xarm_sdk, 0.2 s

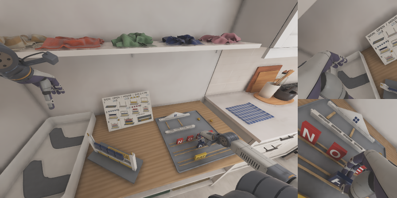R 372 -546 62, 0 0 -100, 99 -12 0, 17, tips 15 31 124, 24 63 125, 7 62 125, -10 40 66, -22 39 59. L 592 200 510, 0 0 -100, -100 0 0, 96, tips 15 12 123, 21 -106 124, 4 -106 125, -13 -107 122, -28 -104 102. Base. Head -22 35. Camera 132 -33 745, 76 -30 -57, -37 -93 0
right.set_servo_cartesian([371.6, -545.8, 61.6, 179.8, -0.3, 83.1])
right.set_gripper_position(150)
right.move_thumb(15.1, 30.5, 124.0)
right.move_index(23.9, 62.6, 125.2)
right.move_middle(6.5, 62.4, 125.0)
right.move_ring(-10.1, 40.0, 65.7)
right.move_little(-21.6, 39.2, 59.5)
left.set_servo_cartesian([591.9, 200.0, 510.2, 180.0, 0.0, -89.9])
left.set_gripper_position(850)
left.move_thumb(15.1, 12.0, 123.1)
left.move_index(21.1, -105.7, 124.2)
left.move_middle(4.0, -106.2, 125.3)
left.move_ring(-12.5, -106.9, 121.5)
left.move_little(-28.1, -104.4, 102.2)
base.move(0.0, 0.0, 0.0)
head.move(-21.6, 35.1)

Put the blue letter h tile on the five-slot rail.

right.set_servo_cartesian([371.1, -545.5, 56.6, 179.8, -0.2, 83.2])
right.set_gripper_position(95)
right.move_thumb(15.0, 32.7, 124.0)
right.move_index(23.9, 58.6, 125.2)
right.move_middle(6.5, 58.4, 125.0)
right.move_ring(-10.2, 39.7, 66.2)
right.move_little(-21.5, 39.5, 59.6)
left.set_servo_cartesian([591.8, 200.1, 510.1, 180.0, -0.1, -89.9])
base.move(0.0, 0.1, 0.0)
